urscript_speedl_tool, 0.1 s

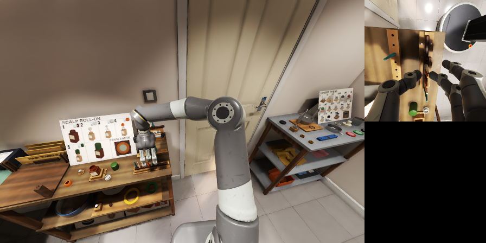R -194 610 457, 2 100 -9, 21 -10 -97, 16, tips 0 -21 176, 30 50 184, 0 19 178, -30 52 184. Base. Camera 720, 0 61 79, 100 0 0

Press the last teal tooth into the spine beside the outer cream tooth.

speedl(in_tool([0.068, -0.204, -0.046, 0.00, 0.00, 0.00]), a=5)
rq_move(228)
set_thumb([0.000, 0.000, 0.000])
set_index([0.000, 0.000, 0.000])
set_middle([0.000, 0.000, 0.000])
set_ring([0.000, 0.000, 0.000])
set_base([0.000, 0.000, 0.00])
